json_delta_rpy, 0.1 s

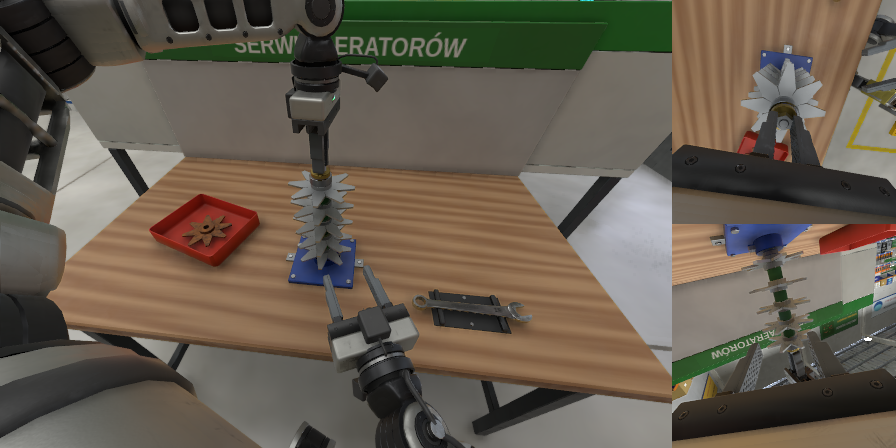R 333 125 156, 73 68 0, -68 73 0, 57. L 456 240 277, 0 0 -100, -97 -25 0, 18. Base. Head 27 43. Camera 114 37 499, 65 33 -68, 45 -89 0

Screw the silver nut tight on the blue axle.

{"left": {"rotation": {"roll": 0.0, "pitch": 0.0, "yaw": -10.8}, "grip": 0.00}}
